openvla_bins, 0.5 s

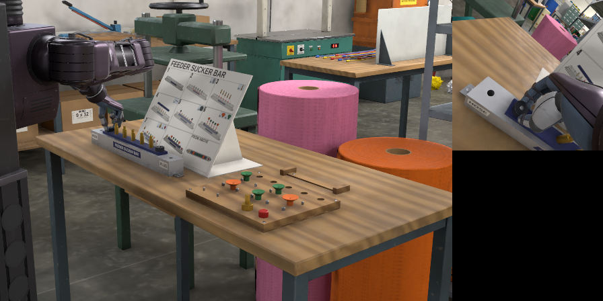R -360 -73 2051, -5 94 33, 78 -17 60, 15, tips 9 25 104, 18 54 105, 7 51 105, -9 36 47, -18 35 42. Base. Camera 550, 0 -96 -27

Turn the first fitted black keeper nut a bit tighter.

128 128 128 127 132 128 1 129 128 128 128 129 129 128 128 128 128 128 128 128 128 128 128 128 128
